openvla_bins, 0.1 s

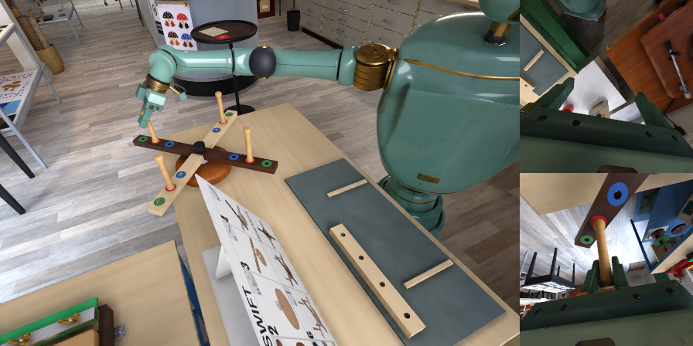R -379 -165 881, -49 78 38, 43 60 -67, 20. L 677 78 371, 5 73 69, 89 27 -36, 110. Base. Camera 625, -5 -73 -69

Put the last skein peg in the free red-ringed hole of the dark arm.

129 128 128 128 128 128 0 128 128 128 128 128 128 255 128 128 128
